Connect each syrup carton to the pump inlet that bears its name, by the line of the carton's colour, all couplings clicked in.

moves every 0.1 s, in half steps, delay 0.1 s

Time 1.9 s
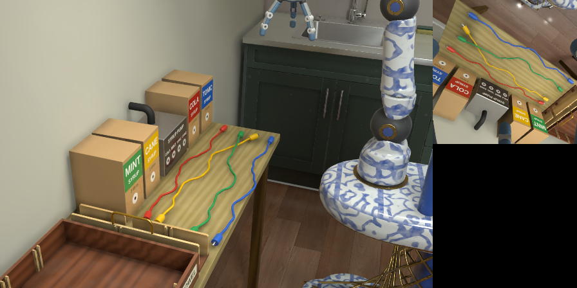C528 R554593608501600500472500404142t500418647i571541647m429541647e617563569

hold
R496504502502502501500t500506500i495497500m505497500
R491510506503506502500t500512500i490494500m510494500
R491510506503508502500i490494500m510494500
R495504504t500509499i491495499m509495499
R499500502t500506500i491495500m509495500
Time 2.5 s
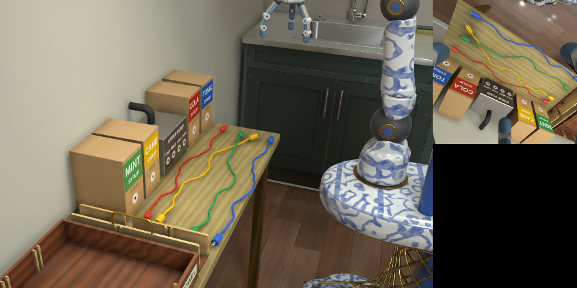C528 R552594609500600501468501405125t500429647i561535647m439535647e617563569

Rt500506500i490495500m510495500
Rt500506500i490494500m510494500
Rt500507500i490494500m510494500
Rt500507500i490494500m510494500
R496502502500502500500t500508500i490494500m510494500
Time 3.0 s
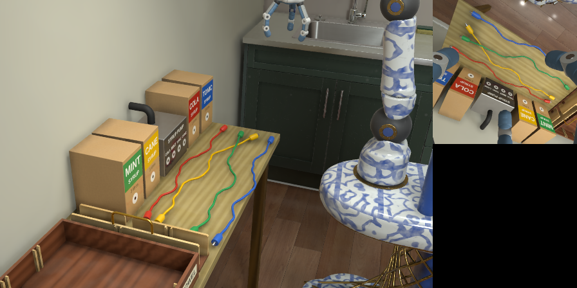C528 R552594609500600501468501405097t500439647i547527647m453527647e617563569

R487512508503508502500t500508500i490494500m510494500
R474524515506516505500t500509500i490494500m510494500
R461538523511526508500t500509500i489494500m511494500
R446550530515536513500t500509500i489494500m511494500
R435562534517542520500t500512500i489494500m511494500
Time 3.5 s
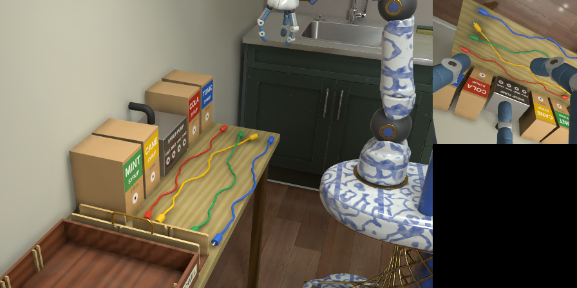C528 R545601613496600507454505411066t500452647i532519647m468519647e616563569

R425572537518546526500t500512500i490494500m510494500
R417580535518552533500t500512500i495497500m505497500
R410584528516554539500t500512500i496498500m504498500
R407588518513552547500t500507500i498499499m502499499
R405590504506548552500t500506498i490494496m510494496
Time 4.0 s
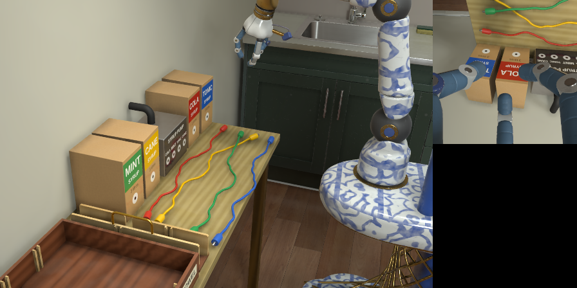C528 R524621622479594527420499440038t500470647i522513647m478513647e612563570

R408588487499542559500t500502500i499499500m501499500
R412586467489538562500t500503499i498499499m502499499
R425578447479530562500t500510497i491495496m509495496
R435576427468524561500t500503501i503501501m497502501
R449570410458518556500t500503499i496497498m504497498
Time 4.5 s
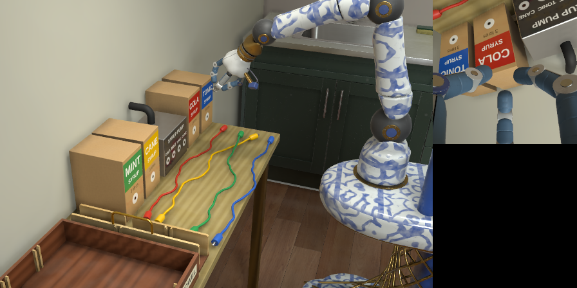C528 R501643615446577533416453473021t500478645i514508644m486508644e608564570

R464562401452512552500t500497502i507504503m493504503
R479552397450506545500t500498501e489502502
R492544397448504536500e490502503
R500536398447500528500e490504500
R507526413452498522500e491504498
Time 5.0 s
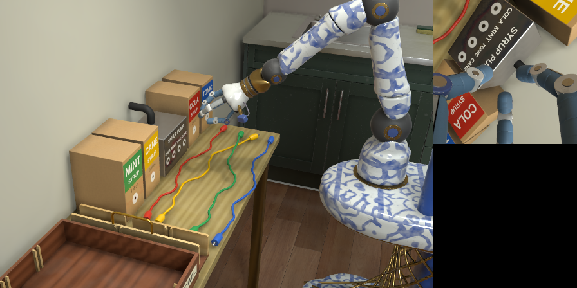C528 R494656589421561511440421509031t500476647i520511646m480512646e604565569

R511520428459496515500
R511512448471496509500
R507508470482498504500
R504502488
hold
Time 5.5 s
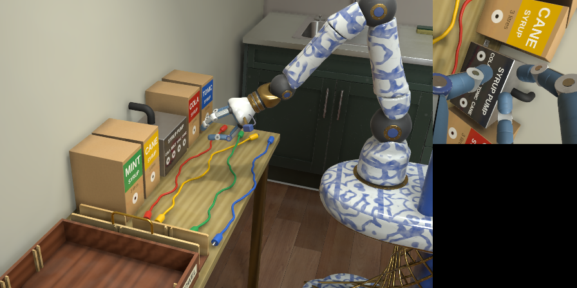C528 R496660575416553494448420530031t500476647i520512646m480512646e603566569

hold
R500500500
R498500499
R489506484494494498500
R477512468488486496500
R462518447480476490500
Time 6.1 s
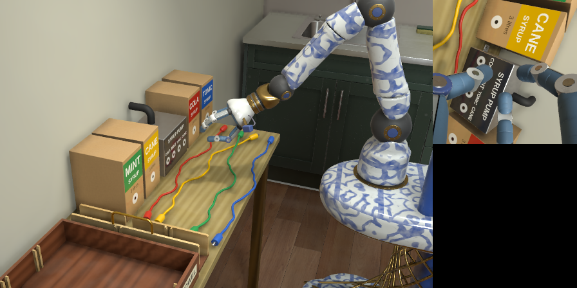C528 R495661572416554490446422531031t500476647i520512646m480512646e602566569

R449522428473468485500
R440528413470462480500e422538542
R432536403469458475500e405554537
R432550403473460470500
R436562411478464469500
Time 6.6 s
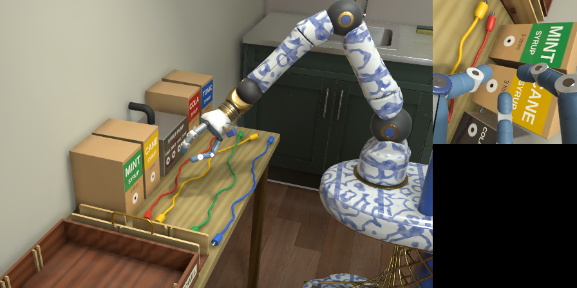C528 R480668550435560453425440528031t500476647i520512646m480512647e585574577

R447568424485470474500
R456570438490476480500
R470560456493482485500
R478548469496488489500
R487528483499494494500
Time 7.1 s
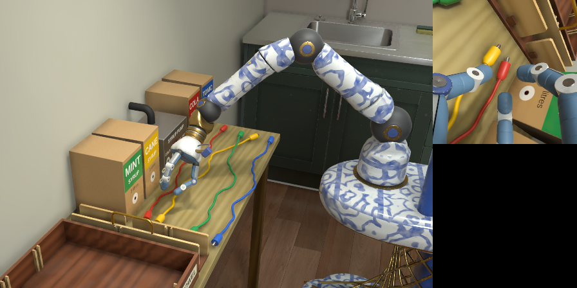C528 R470685533461564434410460515031t500476647i520512646m480512647e561594576

hold
R500500500500500500500
hold
hold
R500498500
hold
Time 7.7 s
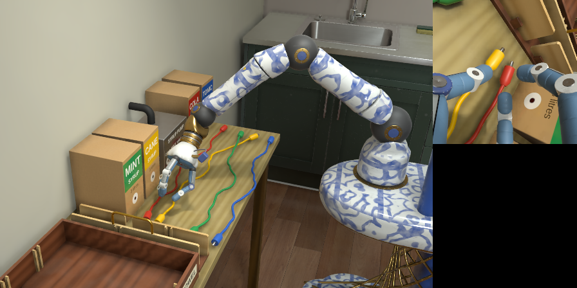C528 R469687532463565433409462513031t500476647i520512646m480512647e557598575

R500498500
R500496500
hold
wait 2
R493512485496494502500
R487528468492486504500
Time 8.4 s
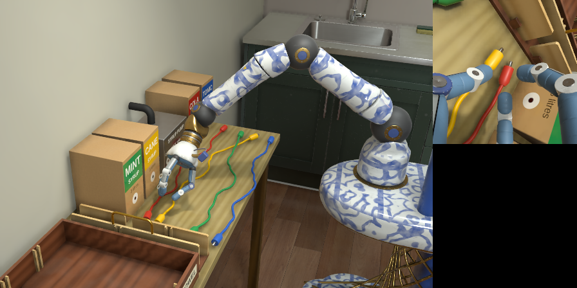C528 R469687532463565433409462513031t500476647i520512646m480512647e558598574

R482540460489484504500
R484544461489484504500
R489540474492490504500
R492536484495494504500
R498526493
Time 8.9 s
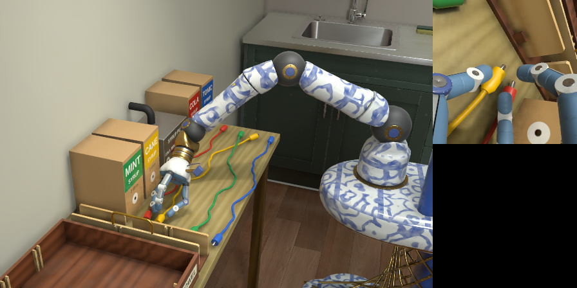C528 R465696523470558424409459505031t500476647i520512646m480512647e550611574

R501518498
R508510499
R515506496
R514502495t500497501
R508500496
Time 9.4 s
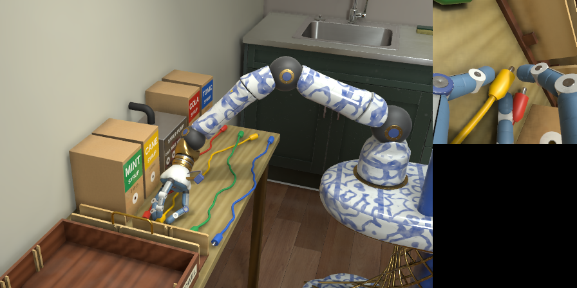C528 R466700522470557423409458505029t500479645i520512646m480513646e549614575

Rt500495501
R503502500t500495502
Rt500495502
Rt500494502
Rt500499501i498499500m502498500
R499504504501498498500t500503501i496498500m504497500
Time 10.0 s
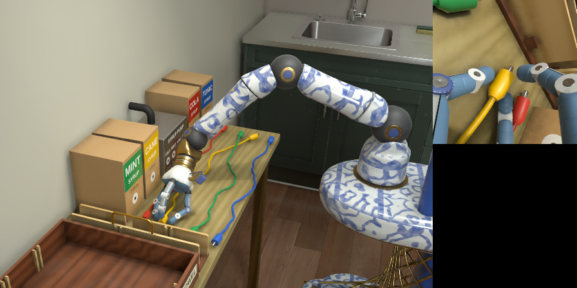C528 R467700521470557423409458505030t500479646i520512646m480512647e549613575

R498508506
R496510509500498500500t500503501i496497500m504497500
R496510509500498500500t500498501i496497500m500499500
Ri496497500
Ri496498500
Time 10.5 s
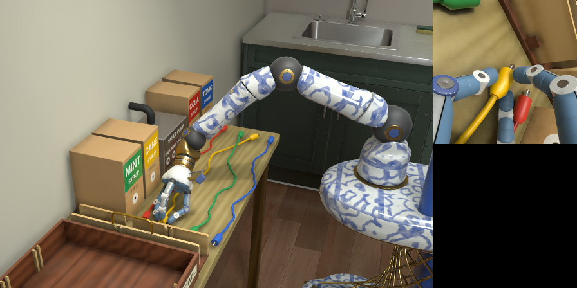C528 R467700522472556422409459504021t500483646i516509647m483512647e549614575

Ri495498500
R498508506i495498500
Rt500499500i499499499m501497499
Rt500505498i492495495m508493496
Rt500510495i485492490m515489491
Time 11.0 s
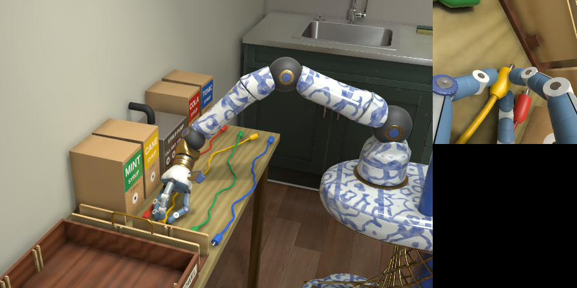C528 R467701522472556422409459504018t500483646i512507647m483512647e548614575

Rt500513494i481489488m518487489
Ri481490488
Rm516488490
Rm514487491
hold
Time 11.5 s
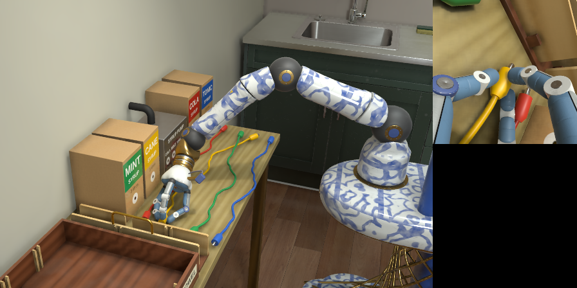C528 R467701522472556422409459504016t500484645i513505646m487512645e548615575

R498504503
R498492506500502500500i480492488m513486491e506492512
R501472508496504502500
R505444514492508504500
R508418516488510506500t500509496i487497493m508489495
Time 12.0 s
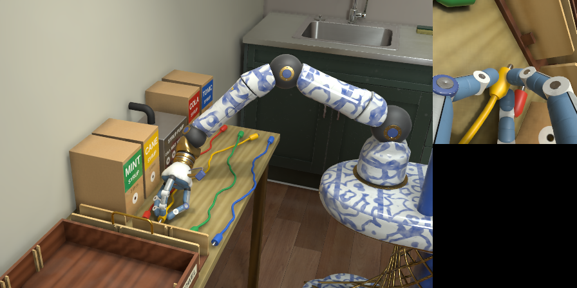C528 R467697524469554422409458506014t500484645i511504646m486511645e549613578

R511396523484518508500
R510382530481528509500m508489495
R512390534483538510500i489496494
R514408535484546511500m510490494
R514434535487552511500i491495495
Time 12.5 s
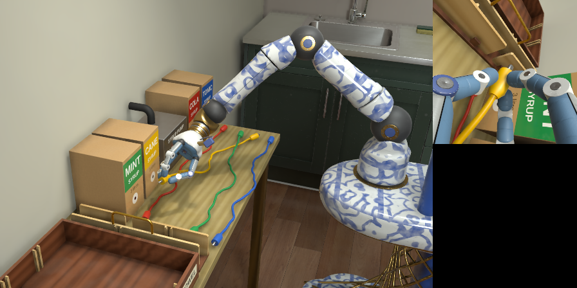C528 R469670531446540426418454534015t500483646i509506645m484510646e563594584

R512458534490552507500t500510495
R509482532492554507500t500511495i491494495m512490493
R506494529494554505500
R506504529496556505500
R503512530498556503500t500513494i489493493m513488492
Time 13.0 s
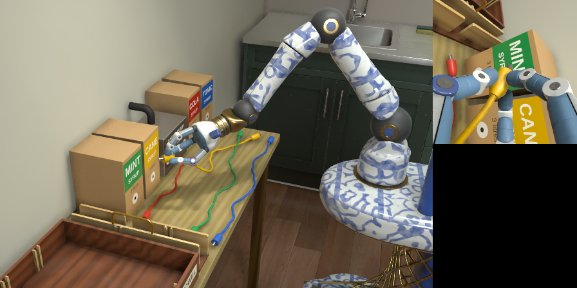C528 R471662540415532457447453570015t500483646i509505645m484510646e575581581

R501520528499558502500t500514493i487492492m515487490
R501526528500558500500t500515492i487492491m516487489
R499534529500556497500
R496546529499556494500m515487490
R491562528498554489500
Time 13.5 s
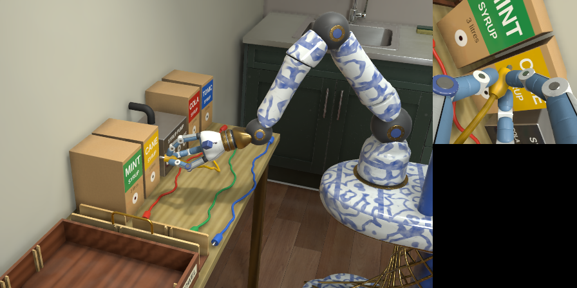C528 R471669549405533502486453587014t500483646i509504645m485509646e574580565

R491574526497550483500
R489576522496540482500
R488572516495528484500
R487558511495518486500i488492492
R492540507496510489500
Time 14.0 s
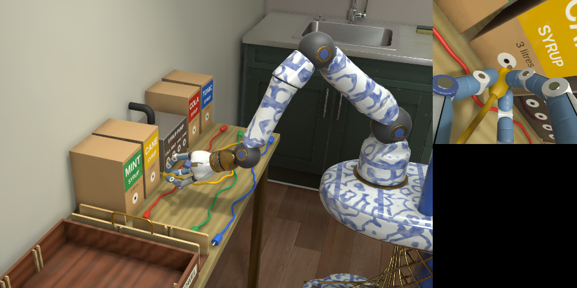C528 R469688556417546532510456589014t500483646i509504645m485509646e564590554

R496520505496504495500
Rt500511494i494496496m509489494
hold
hold
R493498502500498500500
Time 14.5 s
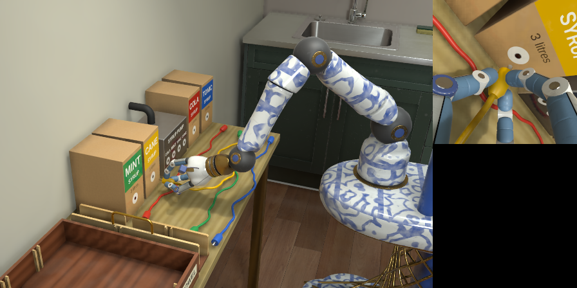C528 R468692557420549534512457590014t500483646i509504645m485509646e561593553

R487498508502494501500
R484496511503492502500
R486496509502492501500i495495497
R485496507
R484498508499498502500
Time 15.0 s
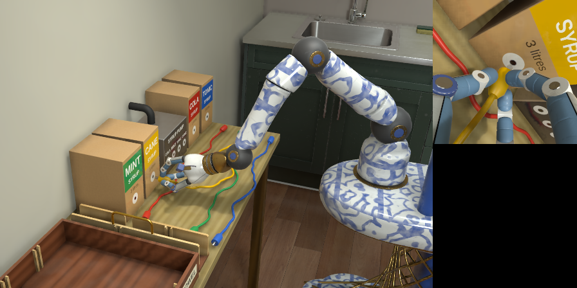C528 R465691558418548530507456590015t500482646i509504645m485509646e560594555

R482498507
R484498505
R489500504
Rt499514493i493495496m511489493
R496500502t499516492i491494495m513488492
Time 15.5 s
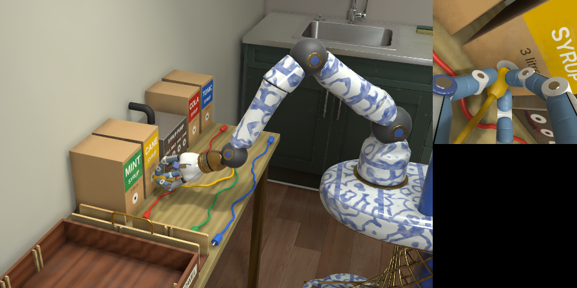C528 R462691560417548530507457590015t500482646i509504645m484508646e559595556

Rt499517492i489493494m514487491
hold
R490500503i490493494
R486500505t499517491
R482500507
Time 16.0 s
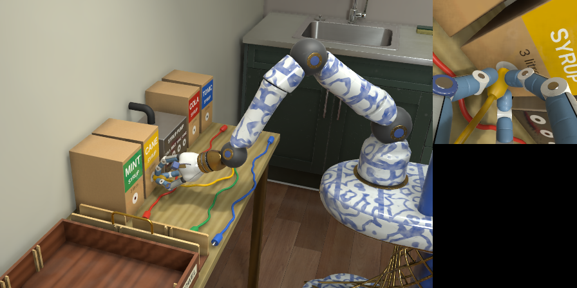C528 R461691560417548530507457590014t500483646i509504645m484508646e559595556

R480500507
R478500509t499516492i492493494m515487491
R480500507t500514494i485493490m518490490
R476500509502500501500
R476500509
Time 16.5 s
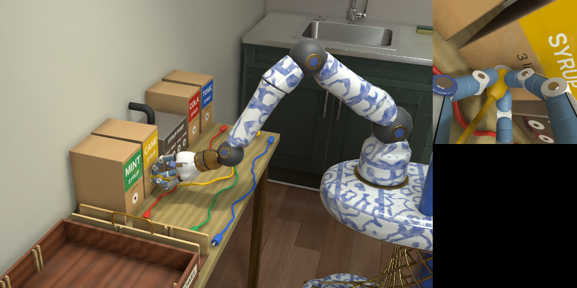C528 R459691560418548530507456590013t500483645i508503645m484508645e559596557

hold
hold
R490502510
R497502508
R497502508
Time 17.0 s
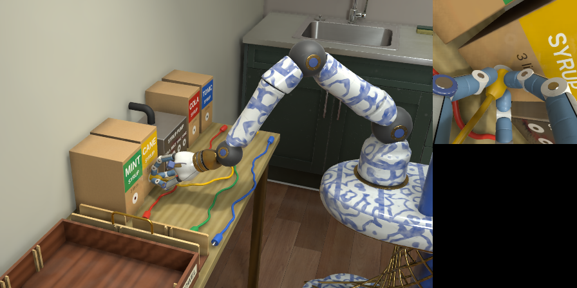C528 R459691560417548529506456590013t500482646i508503644m484507645e558596556

hold
hold
R501500506
R506500502
R506500502
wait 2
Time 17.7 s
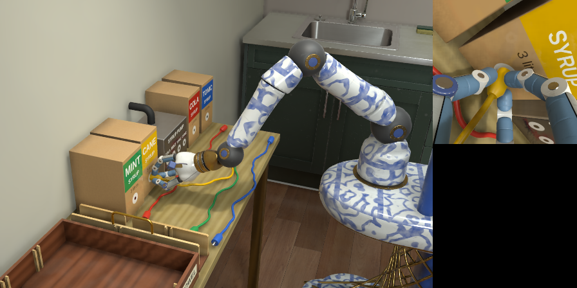C528 R459691560417548530507456590013t500482646i508503644m485508645e558596556

Rt500508497i492496496m509494496
Rt500499500i499500500m500499500
Ri501500500m499500500
R506496502t500499500i501501500m499501500
R512490501500502500500t500499499i502501499m498501499
R519480501500504500500t500499499i503502499m498502499
R528470506498508499500t500497499i509506501m496502500
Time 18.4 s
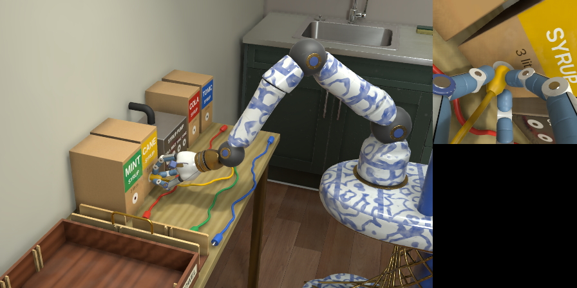C528 R460690560417547530507456590018t500478647i509504645m483509646e559595556

R541460515500514497500t500497499i510507502m497502501
R559454538499530494500t500498500
R572454561496546492500t500501500
R579462581493556492500
R580472594493562492500t500501500i501501500
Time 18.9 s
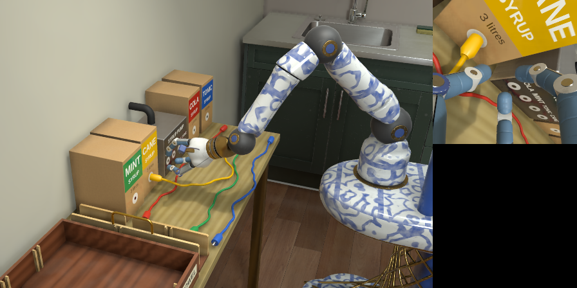C528 R473680568427550545524457587031t500475646i519511646m480511646e568585555

R577482601493566492500
R571488602492568491500
R568492603490568493500
R567494604490566493500
R569498605491566496500
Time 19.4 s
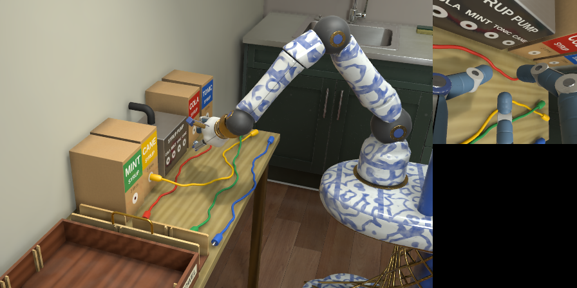C528 R493675594464558573566460564031t500476646i520512646m480511646e573581559

R570504607490566497500
R569508605488566499500
R570510607490566500500
R570514607490564500500
R572520605492564501500
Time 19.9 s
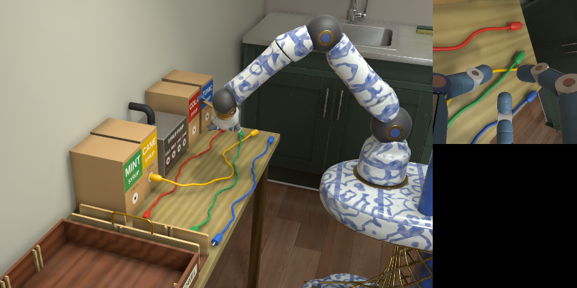C528 R513676621510566575591463520031t500476646i520512646m480511646e570584570

R569524598490560503500
R561526582492550504500
R550524564495540504500
R536520546496528502500
R520512527499516502500
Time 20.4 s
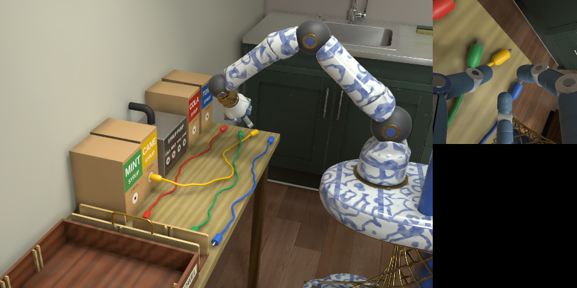C528 R530683644541571557591465478031t500476646i520512646m480511646e566590584

hold
hold
hold
R513514512508502503500
R526528522512504507500
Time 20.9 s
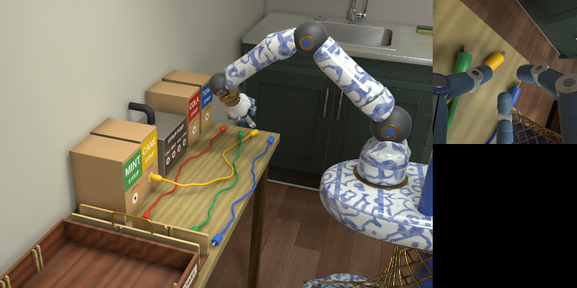C528 R533684647545572553589465472031t500476646i520512646m480511646e566592587

R531538528516504509500
R528542526516504509500
R519542519511502506500
R509536512505500504500
R501526506
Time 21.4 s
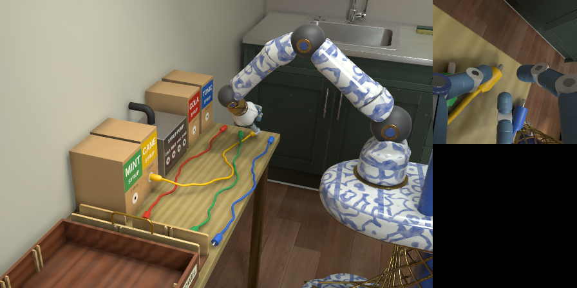C528 R539694653542568560590475465031t500476646i520512646m480511646e564594587

R502518501502500501500
R505510494
R511504488
R515500483
R513500485
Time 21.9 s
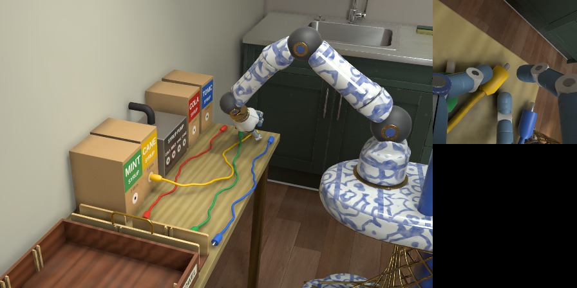C528 R541698653542568561590476465031t500476646i520512646m480511646e563595587

R506502489
R498504493
R495504496
hold
Rt500500501
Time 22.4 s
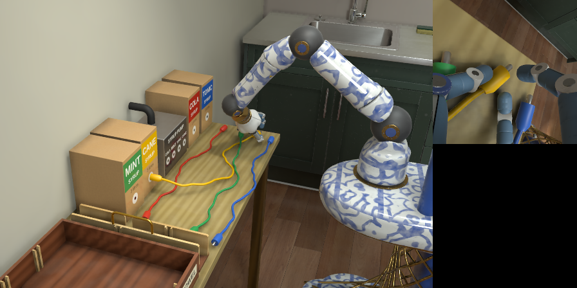C528 R542698651542568561590476465031t500476646i520512646m480511646e563595586

hold
hold
hold
R497502498498502499500i497498500m503498500
R494506498498506499500i496498500m504498500
